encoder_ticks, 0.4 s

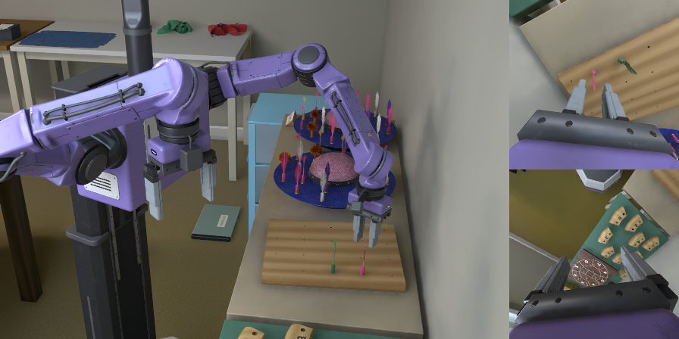R joints 163 65 46 108 73 134 -171, 402 -332 439, 0 0 -100, 39 92 0, 94. L joints 111 24 47 80 -42 -73 140, 577 166 136, 0 0 -100, -98 19 0, 32. Torso joints 756. Base. Camera 959 -1064 965, -44 78 -45, 87 49 0
3902,2786,2571,3277,2874,3574,107,94,3309,2322,2579,2955,1575,1217,3646,32,756,0,0,2048

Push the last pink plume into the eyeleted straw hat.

3904,2787,2571,3278,2873,3575,107,94,3219,2300,2567,2913,1512,1300,3622,26,756,0,0,2048
